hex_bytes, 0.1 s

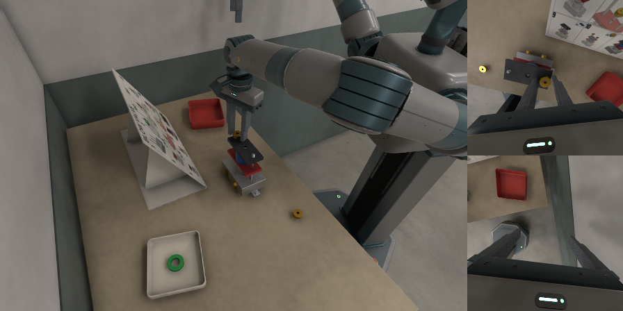R 16 347 1154, 0 100 0, -15 0 99, 128. L 24 534 630, 0 100 0, -79 0 61, 38. Base. Camera 694, 2 71 71, 100 -2 0

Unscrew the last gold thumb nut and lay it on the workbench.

8008008008008008000008008008007FF7FFADAB46800800800
